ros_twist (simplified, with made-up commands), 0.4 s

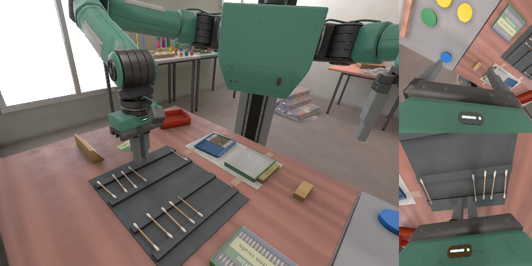R 591 -208 43, 0 0 -100, 94 -35 0, 11. L 598 258 212, 0 0 -100, 0 -100 0, 110. Camera 946 56 351, -83 -28 -49, -35 94 6

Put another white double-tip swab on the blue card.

right_twist: {linear: {x: 0.048, y: -0.029, z: -0.041}, angular: {x: 0.02, y: 0.01, z: -0.01}}
right_gripper: {position: 0.011}
left_twist: {linear: {x: 0.000, y: -0.001, z: 0.000}, angular: {x: 0.00, y: 0.00, z: 0.00}}
left_gripper: {position: 0.110}
